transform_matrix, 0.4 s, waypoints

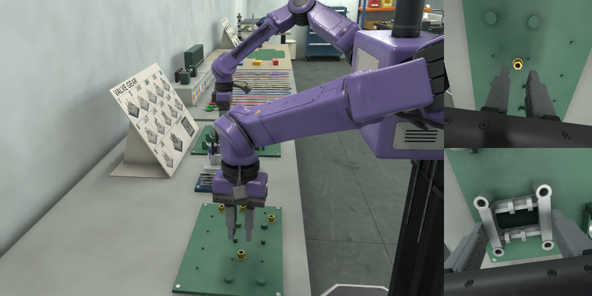R 521 -382 39, 0 0 -100, 3 100 0, 86. L 419 343 64, 0 0 -100, 99 -13 0, 24. Base. Camera 379 941 496, 11 -91 -39, -99 -11 -3
right matrix: -1.000 0.028 0.002 0.521 0.028 1.000 -0.003 -0.382 -0.002 -0.003 -1.000 0.039; gripper: 0.086
left matrix: 0.135 0.991 0.001 0.419 0.991 -0.135 0.005 0.343 0.005 0.000 -1.000 0.064; gripper: 0.024
base: 0.000 0.000 0.000

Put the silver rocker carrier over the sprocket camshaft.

right matrix: -1.000 0.025 0.005 0.515 0.025 1.000 0.005 -0.335 -0.005 0.005 -1.000 0.104; gripper: 0.081
left matrix: 0.127 0.992 0.001 0.419 0.992 -0.127 0.005 0.343 0.005 0.001 -1.000 0.064
